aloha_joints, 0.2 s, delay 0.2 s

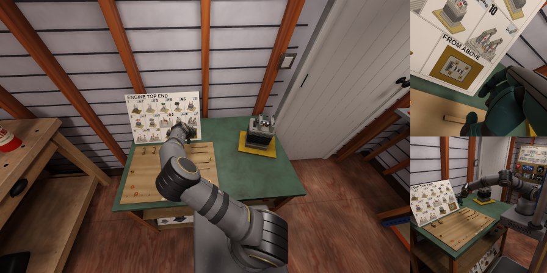R joints -67 62 -54 85 23 31 48, 564 198 85, 0 -1 -100, 90 -44 1, 16, tips 14 19 91, 14 59 92, 5 36 63. Torso joints 577. Base. Camera 17 155 745, 65 -4 -76, -6 -100 0
[-1.162, 1.082, -0.949, 1.490, 0.407, 0.542, 0.837, 0.20, 0.014, 0.019, 0.091, 0.014, 0.059, 0.092, 0.005, 0.036, 0.063, 0.577, 0.000, 0.000, 0.000]

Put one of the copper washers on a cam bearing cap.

[-1.110, 1.147, -0.815, 1.386, 0.405, 0.437, 0.736, 0.20, 0.014, 0.019, 0.091, 0.014, 0.060, 0.092, 0.005, 0.036, 0.062, 0.577, 0.000, 0.000, 0.000]
